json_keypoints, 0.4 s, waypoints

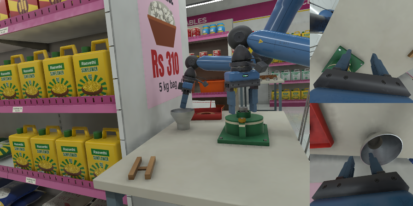R 604 -123 952, 27 8 -96, -28 96 0, 44. L 294 212 994, 0 0 -100, 87 49 0, 60. Base. Camera 246 954 1140, 43 -89 -14, -90 -42 -9
{"right": {"points": [571.8, -132.0, 1066.9, 612.8, -153.5, 951.6, 594.7, -91.6, 951.7]}, "left": {"points": [293.4, 211.6, 1114.3, 328.4, 231.1, 994.4, 259.0, 192.2, 994.3]}, "base": [0.0, 0.0, 0.000]}

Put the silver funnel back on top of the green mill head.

{"right": {"points": [572.1, -131.5, 1053.0, 613.3, -153.0, 937.7, 595.2, -91.1, 937.8]}, "left": {"points": [293.5, 211.7, 1114.3, 328.5, 231.1, 994.4, 259.1, 192.2, 994.3]}}
